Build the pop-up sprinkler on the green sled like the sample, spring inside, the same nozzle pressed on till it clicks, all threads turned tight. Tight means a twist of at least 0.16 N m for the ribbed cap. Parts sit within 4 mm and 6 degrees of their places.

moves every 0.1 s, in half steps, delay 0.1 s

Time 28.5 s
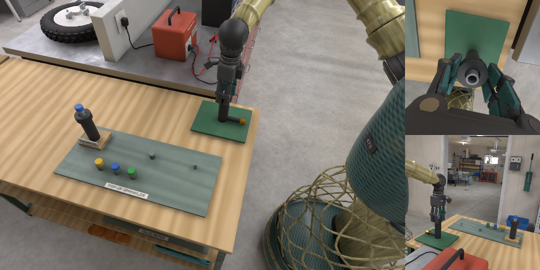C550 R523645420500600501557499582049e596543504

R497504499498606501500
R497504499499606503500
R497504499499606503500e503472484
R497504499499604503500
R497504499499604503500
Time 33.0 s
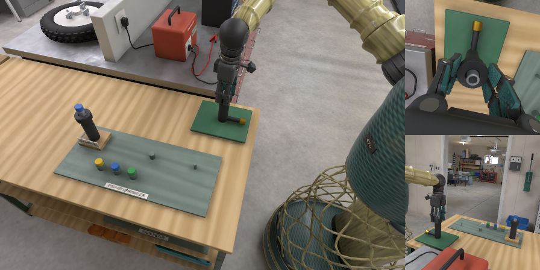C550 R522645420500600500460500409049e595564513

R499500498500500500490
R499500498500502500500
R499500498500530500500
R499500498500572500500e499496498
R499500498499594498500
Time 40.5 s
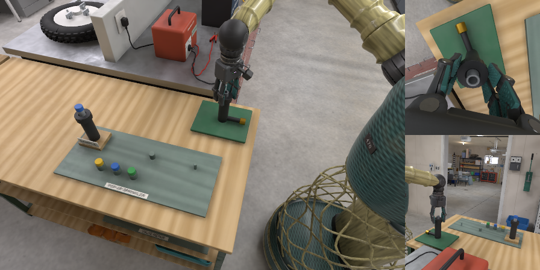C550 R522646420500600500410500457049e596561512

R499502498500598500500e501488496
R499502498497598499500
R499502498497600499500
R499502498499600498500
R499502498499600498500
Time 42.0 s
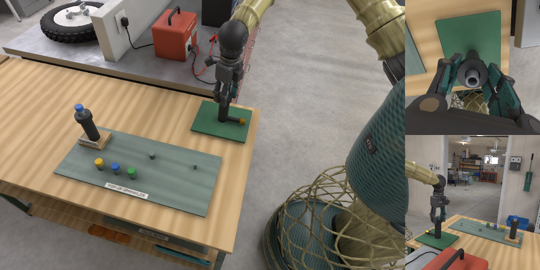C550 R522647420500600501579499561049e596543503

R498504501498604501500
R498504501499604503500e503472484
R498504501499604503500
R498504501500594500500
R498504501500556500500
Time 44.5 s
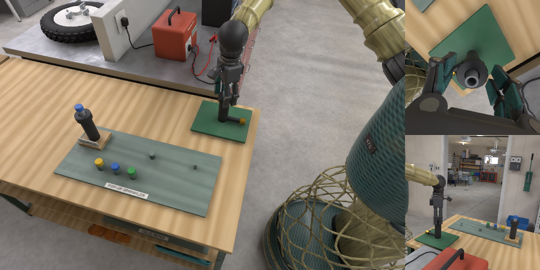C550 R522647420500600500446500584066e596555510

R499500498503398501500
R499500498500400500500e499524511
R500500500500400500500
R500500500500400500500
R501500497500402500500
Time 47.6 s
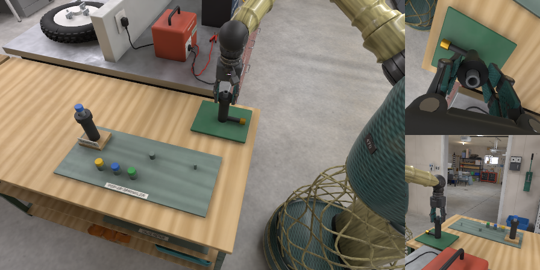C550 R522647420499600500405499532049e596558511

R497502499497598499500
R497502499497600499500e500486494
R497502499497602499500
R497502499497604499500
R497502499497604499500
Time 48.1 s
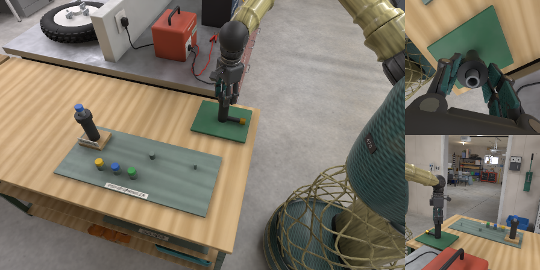C550 R523647420500600501473499596049e595552508

R497502499496604499500e505486494
R498502501496604501500
R498502501496604501500
R498502501496604501500e504482492
R498502501496604501500
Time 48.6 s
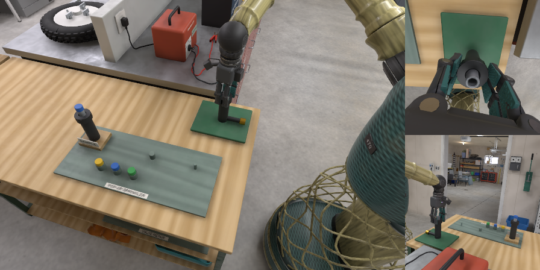C550 R522647420501600501566499575049e596546505

R498502501499604503500
R498504501499604503500e505476488
R498504501499604503500
R498504501499604503500
R498504501501604502500
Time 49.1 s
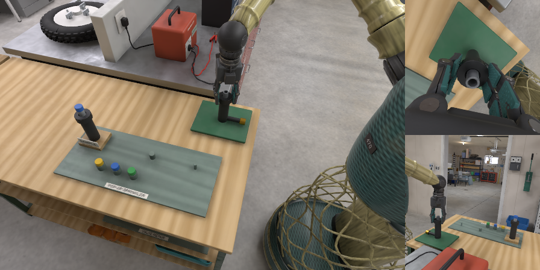C550 R522647420501600500599499486049e596538500

R498504501501578502500e501476483
R497502499500538500500
hold
hold
R501502502498506501517
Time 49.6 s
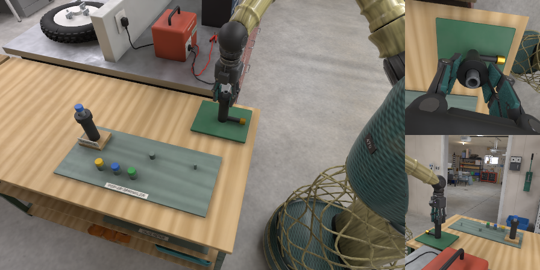C550 R522648420500600500589500455049e596535498

hold
hold
hold
R499498498
hold
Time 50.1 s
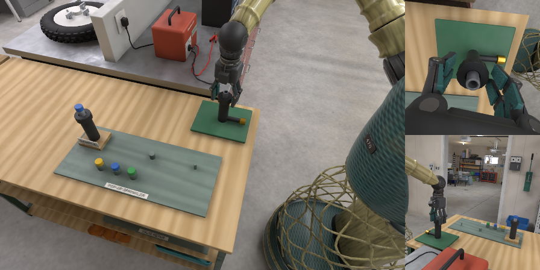C550 R522648420500600499588500453066e597535498

R499496498
R499480498
R497458497
R488438489501492502500
R472432477502480506500
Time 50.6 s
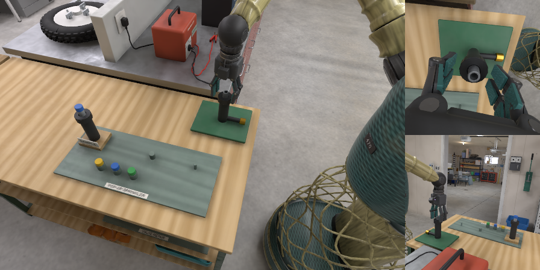C550 R521639419499600499589501455066e599532498

R445452458504462511500
R423478442505446517500
R415494436508438520500
R413500437508436520500e437514459
R415504436509436522500e440518462
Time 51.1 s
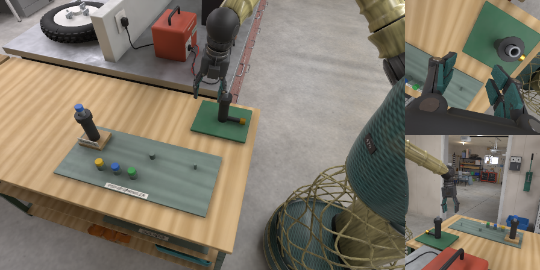C550 R501632405484599501599516503066e586531487

R414508439511438522500e441516458
R414510439513438523500e442516455
R413512437515438522500
R415514436518438524500
R414516439518438524500
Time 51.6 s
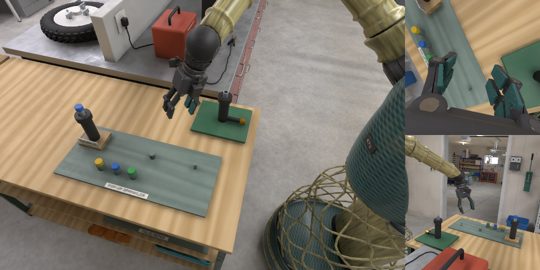C550 R478635388466594499575528559066e570536474

R414518439520440523500
R414520441520442525500
R414524441523442526500
R415528443525442526500
R416532445527444525500
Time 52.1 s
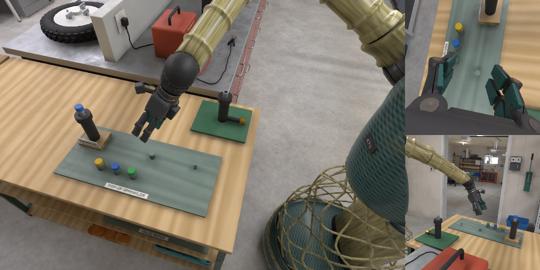C550 R454641371449586493525522594066e556543459

R417538450527446527500
R423544455525450526500
R434548464522458523500
R454542479516474516500
R474530489509486510500
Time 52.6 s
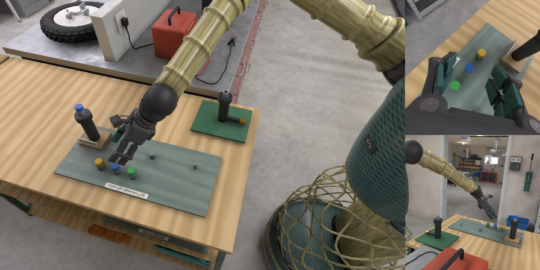C550 R435653361437577487483502598066e546553446

R490514495
hold
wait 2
R500500500
hold
R499500503
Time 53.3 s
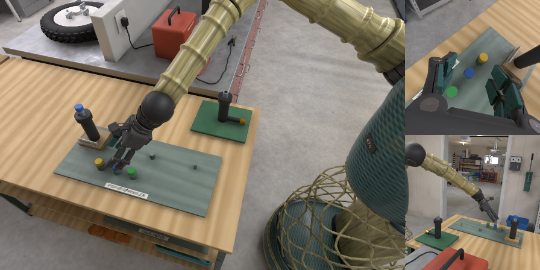C550 R434655360436576487480500598066e545554445

hold
R500500500
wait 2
R493514498500498500478
R486528496
R480538496
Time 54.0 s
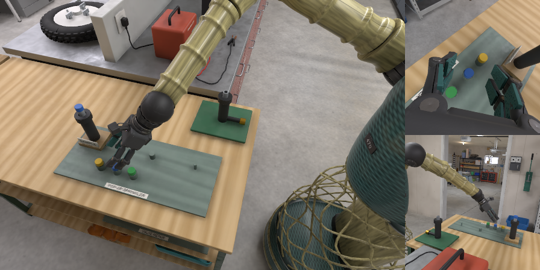C550 R433657360436576486479500598055e543557444

R477538495
R481534493
R486524496
R493514498
hold
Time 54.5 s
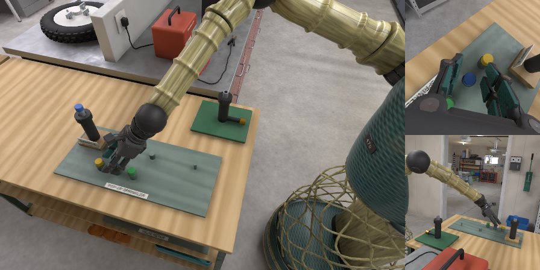C550 R428666359436576486479500598044e540563441

hold
hold
hold
R500500500500500500460
R500500500500500500460
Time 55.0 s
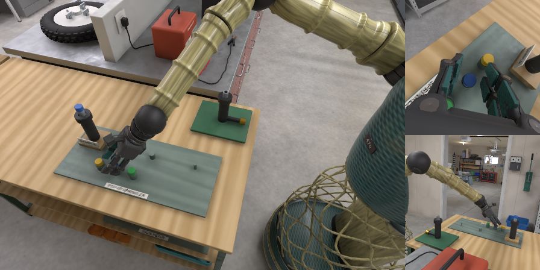C550 R428666359436576486479500598041e540563441

R500500500500500500460
hold
hold
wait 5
R502488499
R502470499
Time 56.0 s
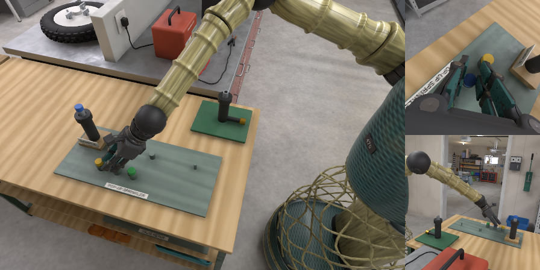C550 R428665359436576486479500598023e540563441

R507448502500502500500
R514428506500504500500
R535426518500508500500
R563438528502514499500
R581452538502518499500
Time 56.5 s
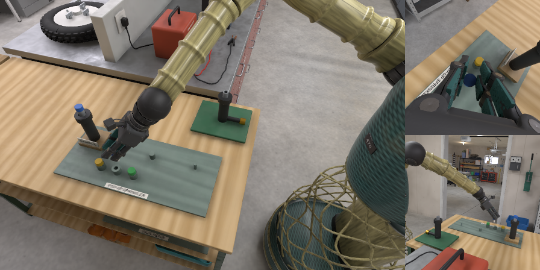C550 R436648363435575490486500599023e547550446

R586462542499520498500
R586468542499522498500
R586470542501522497500
R589470543501522497500
R591472543501522497500
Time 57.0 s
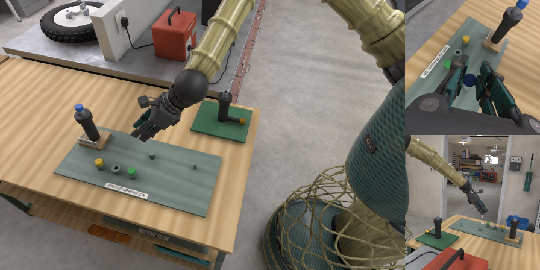C550 R460639375434575503505500600023e560536458

R591474543501522497500
R589476543499522498500
R590476545500522500500
R590478547502522499500
R590478545501522497500
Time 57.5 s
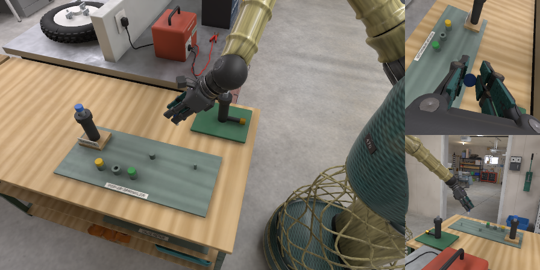C550 R485631387435575516524501597023e574526467

R590478545501522497500
R590480547501522497500
R590482547501522497500
R589482550501522497500
R589482550501522497500
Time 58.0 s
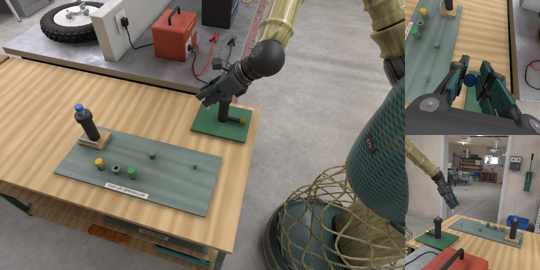C550 R509625400440575528543501590023e589518476

R586486553500522500500
R578490555500520500500
R558498551501514497500
R531506539501510497500
R510508524
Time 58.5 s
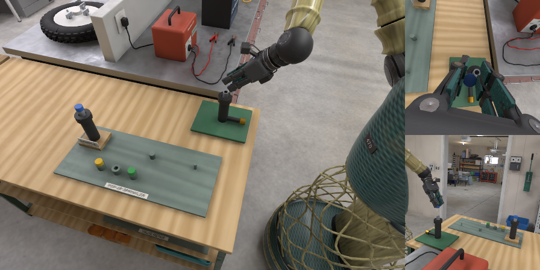C550 R527624414445575536555501583023e602517486

hold
hold
R502500499
hold
hold
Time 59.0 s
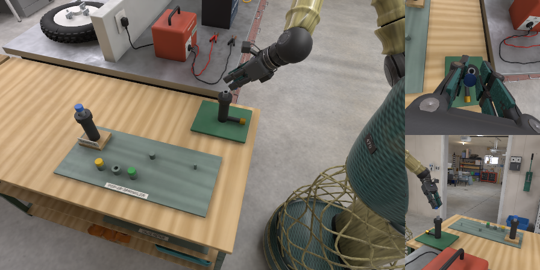C550 R527624415446575537556500583023e603517487

R487500512
R474500525
R475504527
R481508521
R488510510
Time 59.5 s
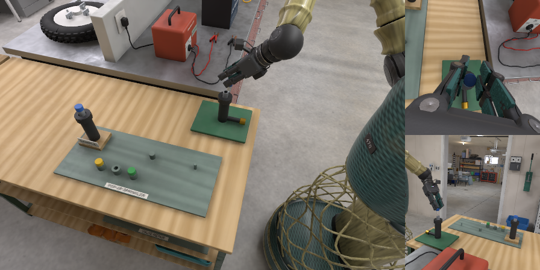C550 R522625421446576536556500583023e604520490

R494514502
R498518501
R500522500
R502522499
R501520497
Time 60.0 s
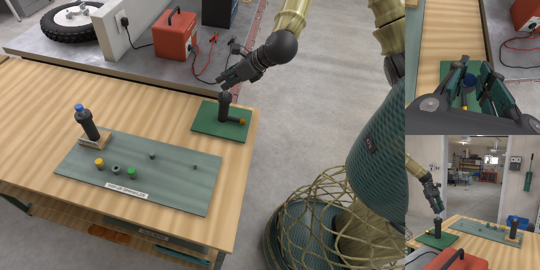C550 R521630421446575537556500583023e600522490

R499522498
R500522500
R500526500
R498526501
R501520502
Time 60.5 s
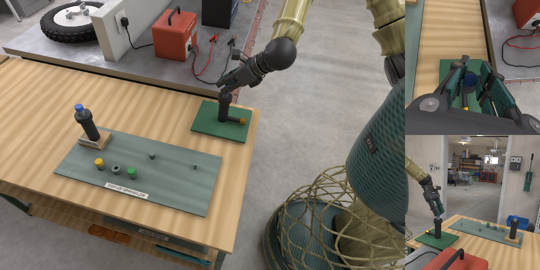C550 R521634421445575537556500583023e598523489

hold
R499520503
hold
R498518501
R499512503
R499504503
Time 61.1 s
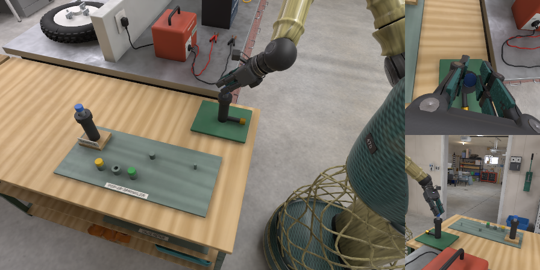C550 R521634421445575537556500583023e598523489

R498498501
R500494500
hold
hold
R499496498
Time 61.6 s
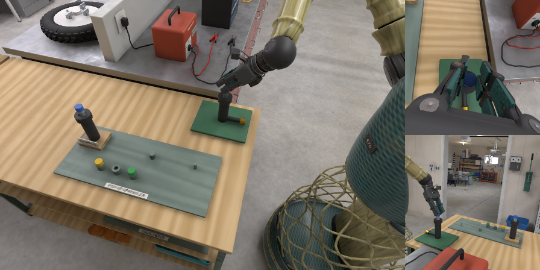C550 R521633421446576537556500583023e599523489

hold
R499498498
R501508497
R502516499
R500514500
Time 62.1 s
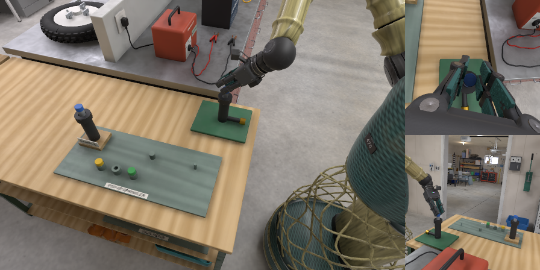C550 R521634421445575537556500583023e598523489

hold
hold
R501508502499500498540
R501504502499500498540
R498500501500500500540
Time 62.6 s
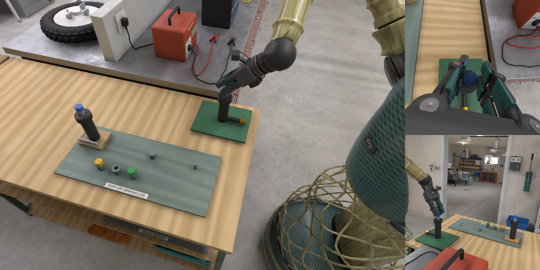C550 R521634421446576537556500583047e598523489

R501494497500500500540
R505486496500500500526
R507474496
R510450493
R515428489
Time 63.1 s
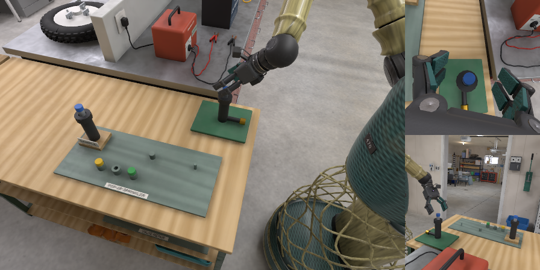C550 R522628420446575537556500583090e602520489

R522416485
R528412481
R525414480
R524422482e547478498
R519440486e534486502
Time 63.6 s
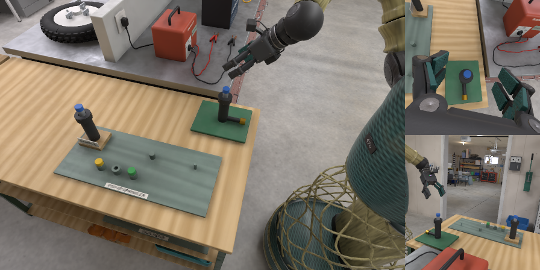C550 R529605416445575537556500583090e617512489

R512462492
R503482497
hold
hold
hold
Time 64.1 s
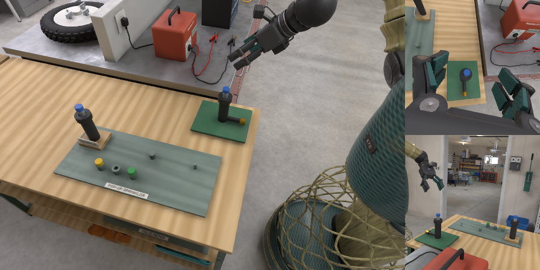C550 R531600415446575537556500583090e620510489

hold
hold
hold
hold
hold
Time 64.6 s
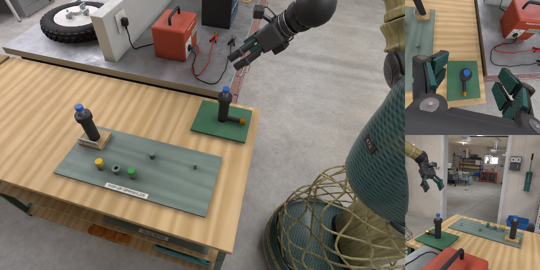C550 R531600415446575537556500583090e620510489

hold
hold
hold
hold
hold
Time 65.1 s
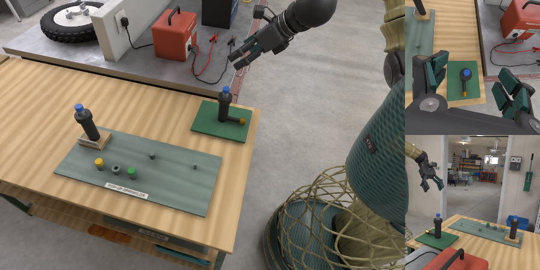C550 R531600415446575537556500583090e620510489

done
